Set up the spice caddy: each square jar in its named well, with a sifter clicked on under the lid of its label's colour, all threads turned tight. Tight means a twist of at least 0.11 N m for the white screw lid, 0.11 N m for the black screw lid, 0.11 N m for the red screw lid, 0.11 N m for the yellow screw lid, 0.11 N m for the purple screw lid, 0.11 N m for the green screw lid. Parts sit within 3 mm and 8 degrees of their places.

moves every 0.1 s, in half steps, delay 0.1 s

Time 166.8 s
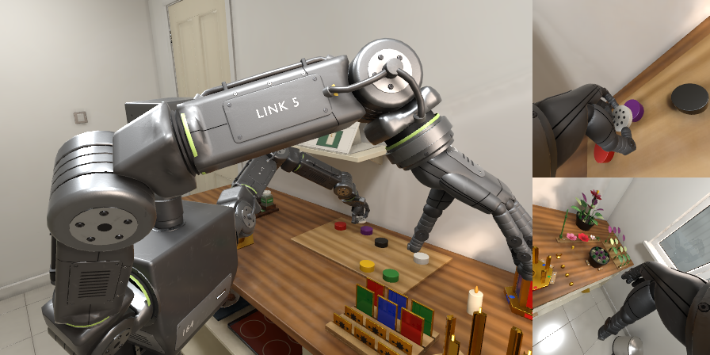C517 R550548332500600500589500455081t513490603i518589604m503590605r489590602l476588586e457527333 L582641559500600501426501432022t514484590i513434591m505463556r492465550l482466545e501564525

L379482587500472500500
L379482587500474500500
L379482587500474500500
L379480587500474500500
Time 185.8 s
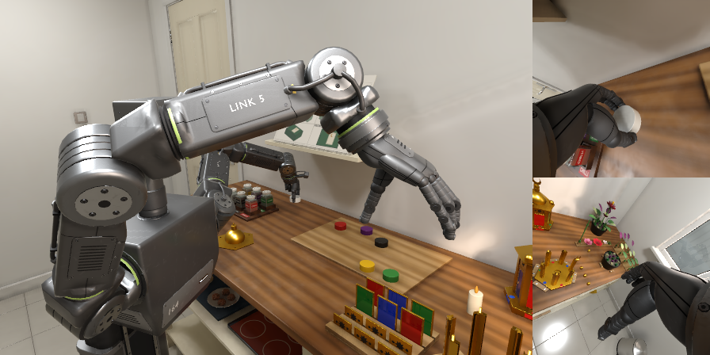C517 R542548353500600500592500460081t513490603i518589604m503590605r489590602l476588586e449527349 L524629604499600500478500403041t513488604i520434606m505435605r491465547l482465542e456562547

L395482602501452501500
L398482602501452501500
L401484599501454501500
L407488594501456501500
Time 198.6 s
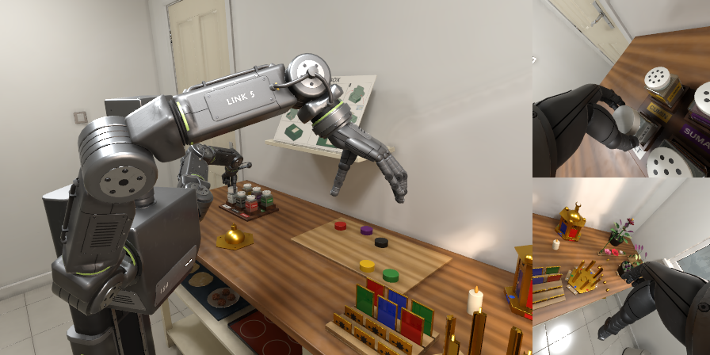C517 R538548383500600500596500471081t513490603i518589604m503590605r489590602l476588586e446526368 L454634658499600499544499410054t512494605i520428605m506428605r492467553l482467548e432573569

L499498496501444499500l500500501
L497496497500456500500r500500501l500500501
L497498497500460500500
L490506495499458501500
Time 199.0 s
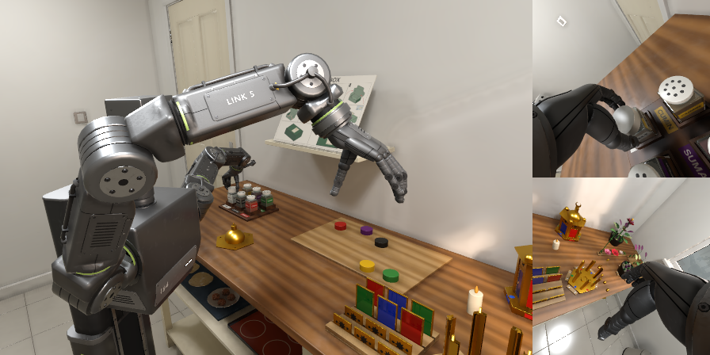C517 R538548383500600500596500471081t513490603i518589604m503590605r489590602l476588586e446526368 L454634658499600499572500430054t512494605i520428605m506428605r492467555l482467550e444578571

L496502493500464500500e591578494
L503496494e572564489
L507490496503490500500
hold
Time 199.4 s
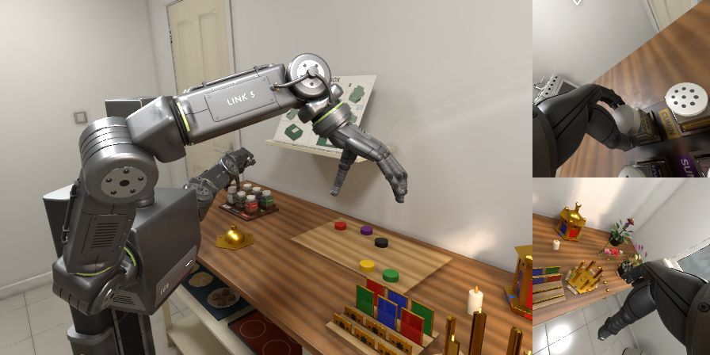C517 R538548383500600500596500471081t513490603i518589604m503590605r489590602l476588586e446527368 L454635658500600499583500445054t513494605i520428605m506428605r492467555l482467550e456589570

hold
hold
hold
hold
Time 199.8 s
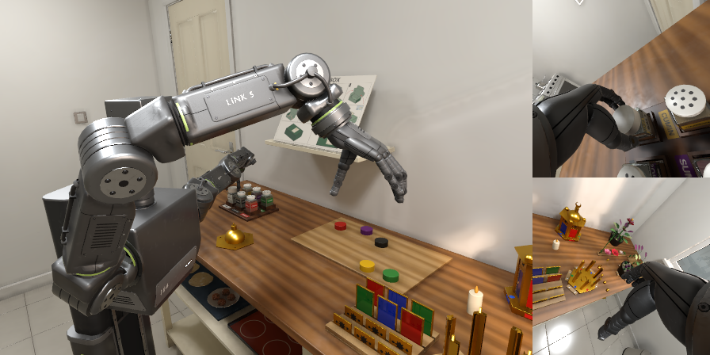C517 R538548383500600500596500471081t513490603i518589604m503590605r489590602l476588586e446527368 L455634658499600500584500445054t512494605i520428605m506428605r492467555l482467550e458591570

L500498497500502500500t500497500i499504500m500504500
L497498500500506500500t500491500i499509500m500510500e490488501
Re500496500 L494500503500512500500t500489500i500512500m500512500e480462502
L496500501500518500500t500489500i500512500m500499500e469436502
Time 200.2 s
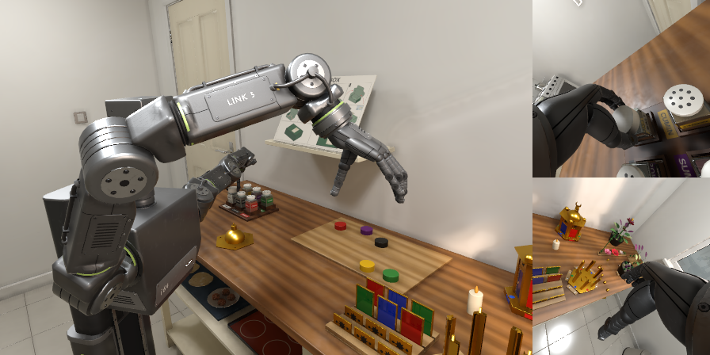C517 R538548383500600500596500471081t513490603i518589604m503590605r489590602l476588586e446527368 L455634658499600499583500444043t513489605i520433605m506433606r492467555l482467550e458590570

L497498497499516499500t500498500i500500499m500501499
L500498497t501493499i499500499m500503498r500499499l500500499
Lt501488498i499504499m500507498r500500498l501500498
Lt501488498i499506499r500500497
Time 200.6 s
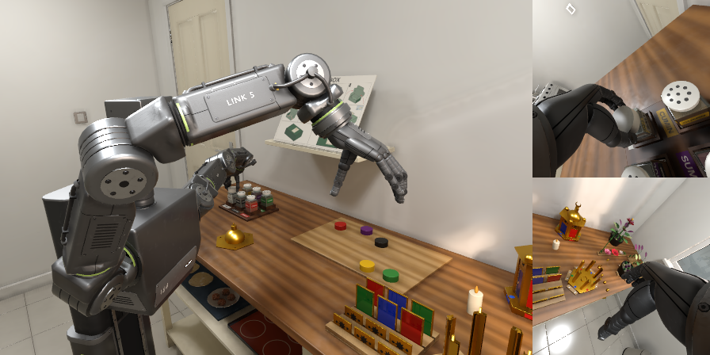C517 R538548383500600500596500471081t513490603i518589604m503590605r489590602l476588586e447527368 L455635658499600499578500437042t513488605i520434605m505434605r492466554l482467549e454582570

L497498497t501488498i499507499m500507499l501500498
Lr500500498l500500498
Lr499500498l500500498
Lr499500498l500500498
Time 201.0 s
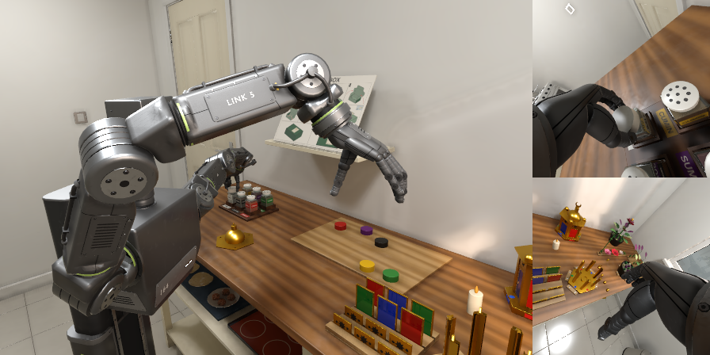C517 R538548383500600500596500471081t513490603i518589604m503590605r489590602l476588586e447527368 L455635658500600499578500437041t513488604i520435605m505434605r492466551l483467546e454582570

L497498497500508500500
L497498497500522500500r500499498l500499498
L497498497500546500500
L497498497501574499500
L497498497501598499500
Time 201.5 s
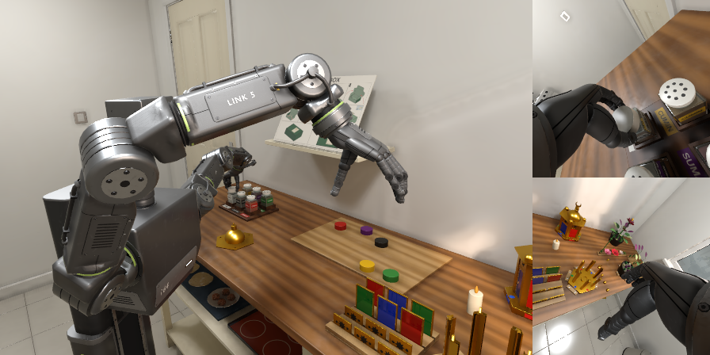C517 R538548383500600500596500471081t513490603i518589604m503590605r489590602l476588586e446527368 L455635658499600499571500429041t513488604i520435605m505434605r492466549l482466544e450576570

L499498496500616497500r500499499l500499499
L499498496499626499500
L499498499501630499500
L497498500501632499500
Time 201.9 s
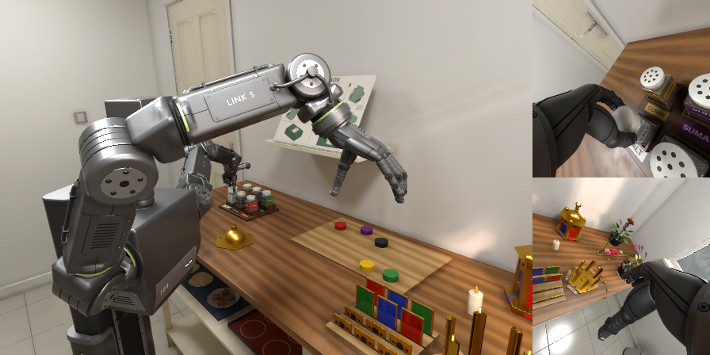C517 R538548383500600500596500471081t513490603i518589604m503590605r489590602l476588586e447527368 L455635658499600499517499401041t513488604i520435605m505434605r492465548l482466543e434568568

L494498500501632499500t499487499r500499499
L493500498501610499500
L497502497503572497500
hold
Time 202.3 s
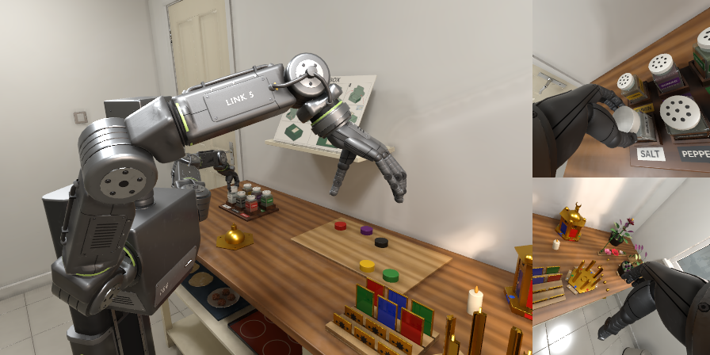C517 R538548383500600500596500471081t513490603i518589604m503590605r489590602l476588586e447527368 L454634659498600500448499415041t513488605i520435605m505435605r492464547l482465543e422583569

hold
hold
hold
L499498499500494500500t500490499i500504500m500504499
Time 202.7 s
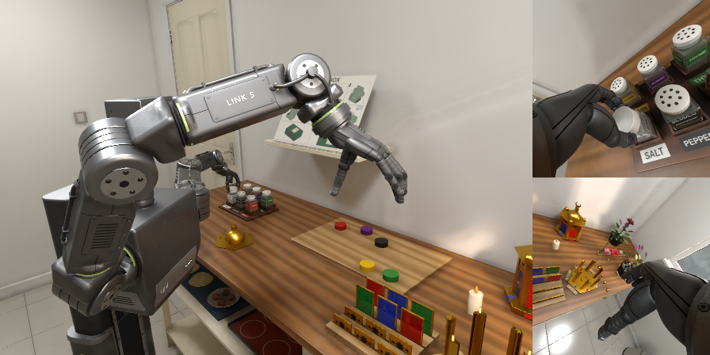C517 R538548383500600500596500471081t513490603i518589604m503590605r489590602l476588586e447527368 L455635658499600501435500424041t512489605i520435605m505435605r492464547l482465543e423587569

L499498499500484500500t500497500i500501500m500501500
L499500499500460500500t500501500i500499500m500499500e485462495
L497500500500434500500t500501500i500499500m500499500
L497498500500404500500t500501500i500498500m500498500
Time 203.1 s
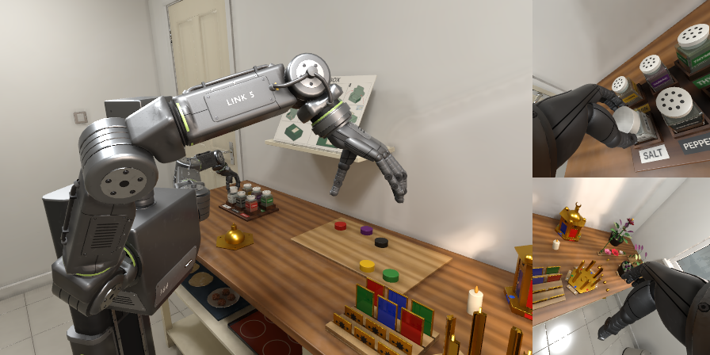C517 R538548383500600500596500471081t513490603i518589604m503590605r489590602l476588586e447527368 L455635658499600500442500418043t512490605i520435605m505434605r492464547l482465543e422585569

L499498499500384500500t501502500i500497500m500497500
L500500497500370500500t501504500i500495500m500494500r500501501l500500501
L499502499503364500500t501503500i500495500r500502503l500501503e630456504
L497500500503362500500t500501500r500502505
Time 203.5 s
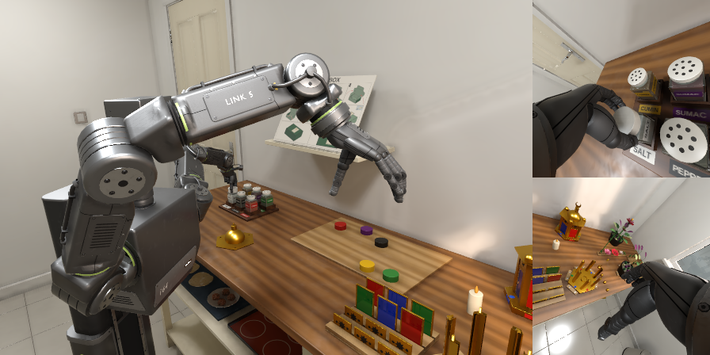C517 R538548383500600500596500471081t513490603i518589604m503590605r489590602l476588586e446527368 L455635658499600498498498400049t512493605i520431605m505431605r492464547l482465543e429570568

L494500500504368502500l501501504
L497498497503404500500l501501503
Lr500500502l500501503
L499498496500480500500
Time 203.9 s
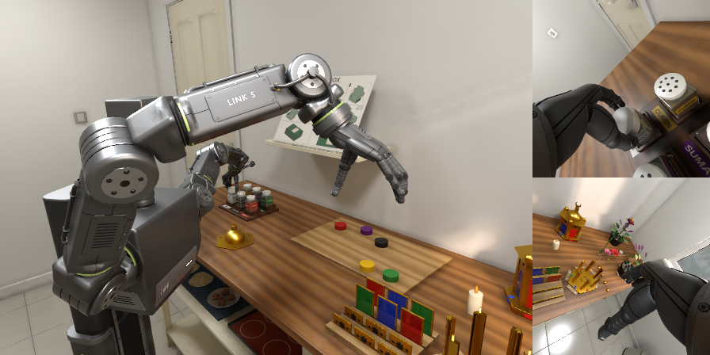C517 R538548383500600500596500471081t513490603i518589604m503590605r489590602l476588586e446527368 L455635659499600499565500424054t513494605i520428605m505428605r492466552l482467548e448574570

Lr500500502
Lr500500502l500500501
hold
hold
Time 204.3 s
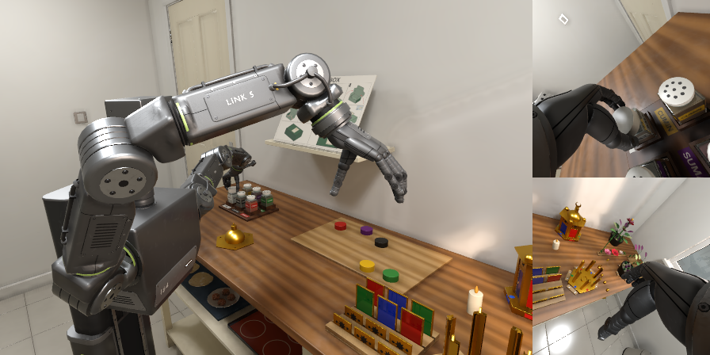C517 R538548383500600500596500471081t513490603i518589604m503590605r489590602l476588586e446527368 L455635659499600499572500430054t513494605i520428605m505428605r492466554l482468549e451577570

L499498499500506500500t500496500i500506500m500506500
L497498497500514500500t500490500i500511500m500511500
L499496496500536500500t500489500i500512500m500512500
L499498496500560500500t500498500i500512500m500512500
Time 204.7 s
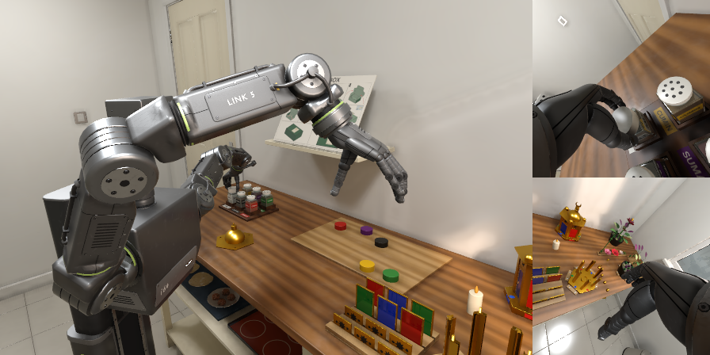C517 R538548383500600500596500471081t513490603i518589604m503590605r489590602l476588586e446527368 L455635659499600499569500428045t513490605i520434605m505433605r492466555l482467550e450576570

L499498496500592497500t500498499i500501500m500501499
L499498496499616499500t500491499i499501499m500501498r500500499l501499499
L499498496499632499500t500484498i499501499m500502498r500500497l501500498
L497498497500636497500t500487499i499504499m500505499l501500498
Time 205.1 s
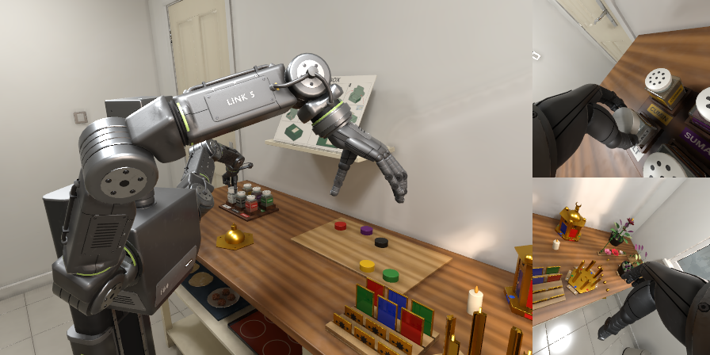C517 R538548383500600500596500471081t513490603i518589604m503590605r489590602l476588586e446527368 L455635659499600499531500405042t513491605i520436606m505435605r492466555l482467550e438568568

L496498498501638499500t500487498i499508499m500508498l501500498
L494498500503632497500t500488498r500500498l500500498
L493500498503596497500r500500498l500500498
Lr500500498l500500498
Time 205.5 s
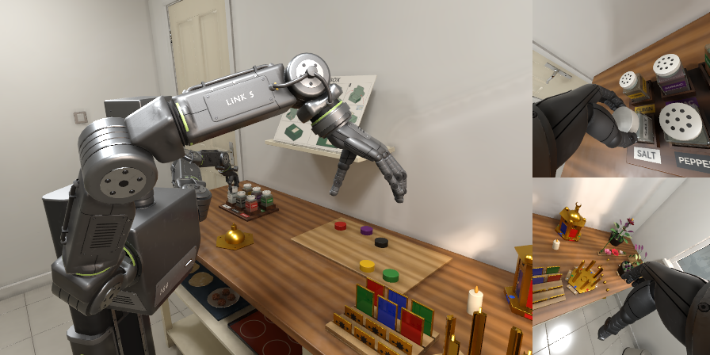C517 R538548383500600500596500471081t513490603i518589604m503590605r489590602l476588586e447527368 L455635658498600499456499410041t513489605i520436605m505435605r492466552l483467547e422580568

L499500496501522499500
Li500506499m500506499r500500498l500499498
L497498497500502500500
hold
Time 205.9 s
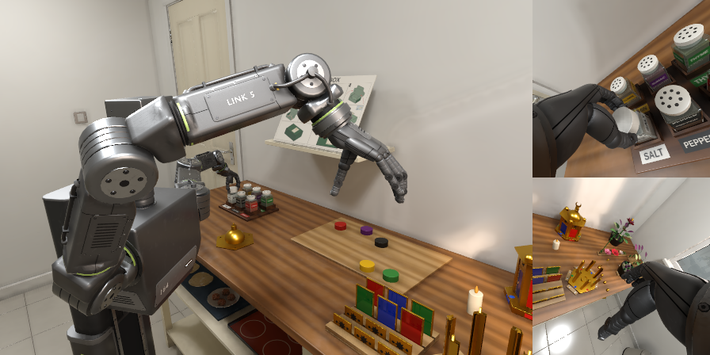C517 R538548383500600500596500471081t513490603i518589604m503590605r489590602l476588586e447527368 L455635658499600501436500423041t513489604i520437605m505436605r492467550l482467545e423587569

Lt499486498r500499499l500499499
hold
hold
L499496499
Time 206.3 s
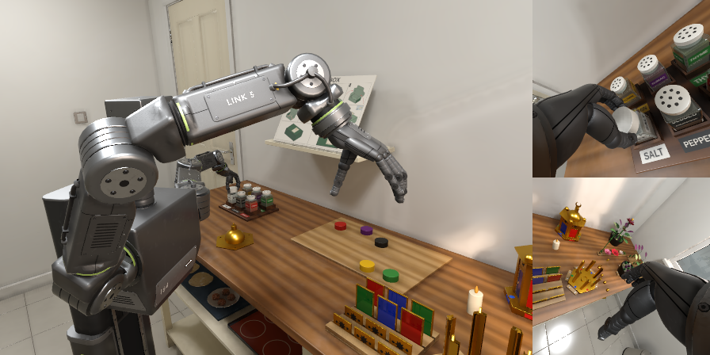C517 R538548383500600500596500471081t513490603i518589604m503590605r489590602l476588586e447527368 L455635658499600500436500423041t513489604i520437605m506435605r492466548l482465543e423587569

Lt500487499m500507498r499499499
hold
hold
L497496497500494500500t500493499i500503499m500503499
L497496497500486500500t500500499i500499500m500500501r501500500
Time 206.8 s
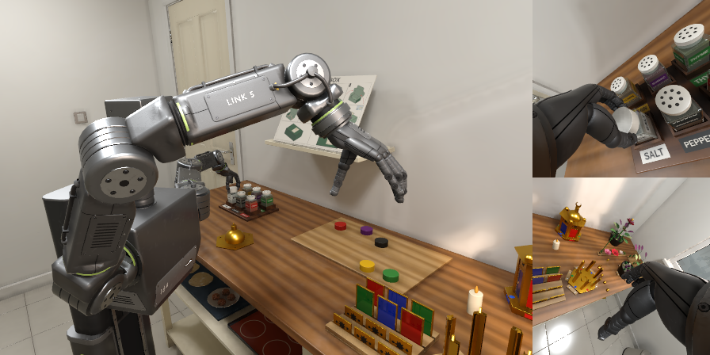C517 R538548383500600500596500471081t513490603i518589604m503590605r489590602l476588586e447527368 L455635658499600500436500423041t513489605i520437605m506436605r491465547l482465543e423587569

L497496497500462500500t500501500m500499500e486460494
L497496497500434500500t500501500i500498500m500498500
L497496497500404500500t500502500i500498500m500498499
L499498496500384500500t500502500i500497500m500497500
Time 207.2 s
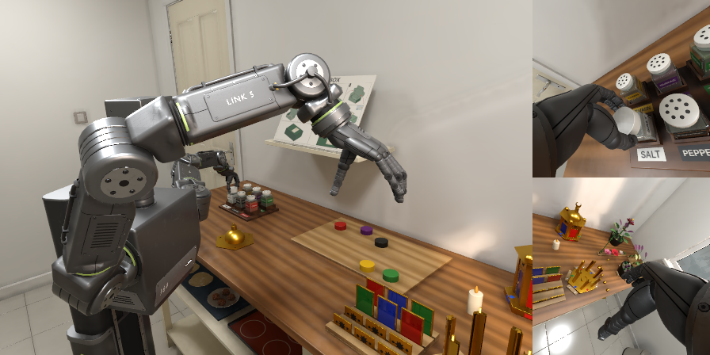C517 R538548383500600500596500471081t513490603i518589604m503590605r489590602l476588586e447527368 L455635659499600500457499410045t512492604i521435605m506434606r492465547l482465543e421581568

L499500499501370499500t500504500i500493500m500494500r499500502l500500501
L499502499503364500500t500502500r499501503l501502503
L497502500503362500500t501500500i499496500l500502504
L496500501503370500500t500499500r500501505
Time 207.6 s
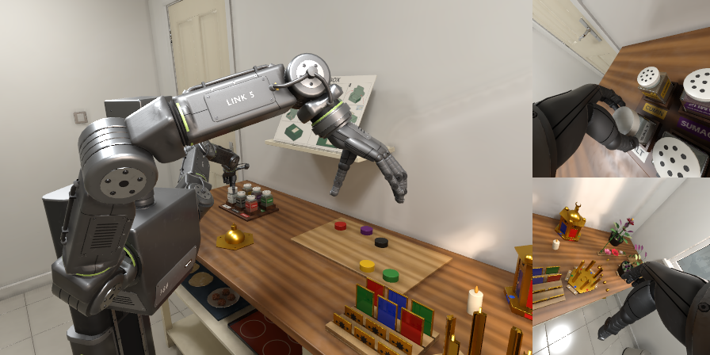C517 R538548383500600500596500471081t513490603i518589604m503590605r489590602l476588586e447527368 L455635658499600499528499404054t512495604i521428605m506428606r492466550l482467545e435568568

L497498500501406501500t500499500
L500498497r500500503l500500501
L500498494500480500500r500500502l501500501
Ll501500501
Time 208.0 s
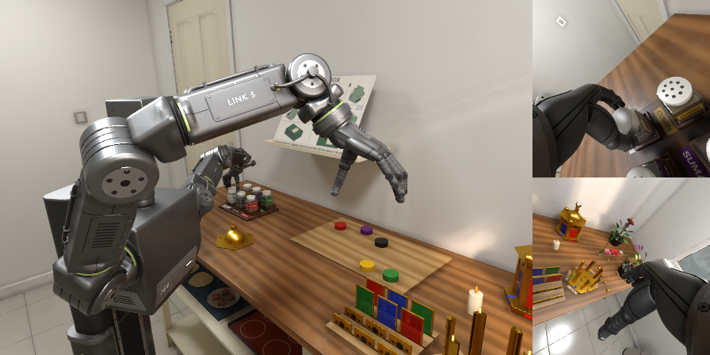C517 R538548383500600500596500471081t513490603i518589604m503590605r489590602l476588586e446527368 L455635659499600499571500429054t513494604i520428605m506427606r492466554l482467548e450576570

Ll500500501
Ll500500501
L499498499500504500500t500494500i500505500m500506500l500500502
L497500497500508500500t500488500i500511500m500511500
